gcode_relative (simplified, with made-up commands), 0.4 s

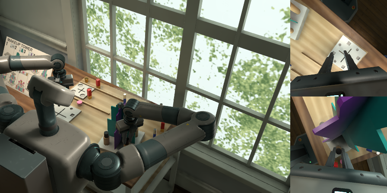R 466 -73 108, 8 15 -99, 87 -50 0, 22. L 488 358 138, -7 -7 -99, -70 71 0, 44. Base. Camera -521 -687 1372, 68 36 -64, 50 -86 5

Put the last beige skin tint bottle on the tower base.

T1 G91 G1 X-0.1 Y-0.1 Z-0.8 A0.0 B0.0 C0.0 S43.0
